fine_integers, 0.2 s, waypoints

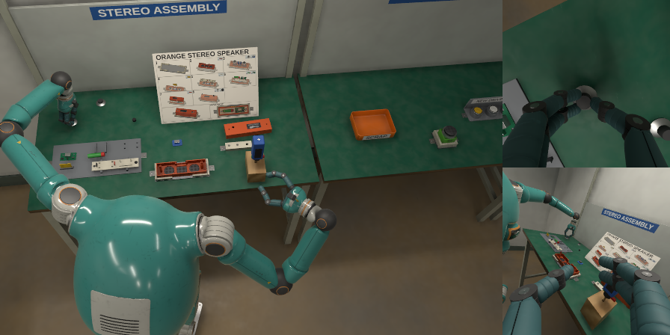R 291 -374 245, 48 87 -7, 80 -41 43, 35, tips 0 -26 145, 12 25 146, -12 25 146. L 569 463 41, -1 12 -99, 99 -15 -3, 11, tips 0 13 145, 12 -15 146, -12 -14 146. Base. Camera -468 -360 1591, 51 3 -86, 14 -99 5
29093,-37361,24469,-14819,-13956,-18094,3457,0,-2646,14533,1152,2521,14641,-1151,2522,14641,56851,46294,4111,-23047,-19779,-1070,1072,0,1331,14475,1151,-1468,14614,-1152,-1434,14616,0,0,0

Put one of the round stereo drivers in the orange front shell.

29087,-37368,24466,-14818,-13957,-18094,3419,0,-2526,14536,1152,2558,14650,-1151,2558,14650,55516,42505,8803,-21624,-21186,-879,0,0,173,13968,1151,-562,14300,-1152,-568,14324,-3,21,-5
